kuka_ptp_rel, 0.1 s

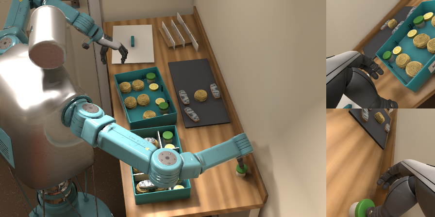R joints 75 81 -76 72 117 -51 -67, 505 -557 52, 14 -16 -98, 75 67 0, 51, tips 14 13 124, 21 79 125, 4 79 125. L joints 118 52 -113 128 66 -51 52, 457 141 118, 0 0 -100, -83 56 0, 63, tips 15 -8 125, 21 -86 125, 4 -86 125. Torso joints 276. Base. Camera -418 -1138 1386, 47 52 -71, 74 -67 0

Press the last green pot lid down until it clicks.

R: PTP_REL {A1 -0.35, A2 -0.24, A3 -0.05, A4 -0.42, A5 0.36, A6 0.25, A7 -0.49}
R: GRIP(50.6)
L: PTP_REL {A1 0.00, A2 -0.09, A3 0.02, A4 -0.06, A5 0.03, A6 -0.02, A7 0.02}
L: GRIP(63.5)
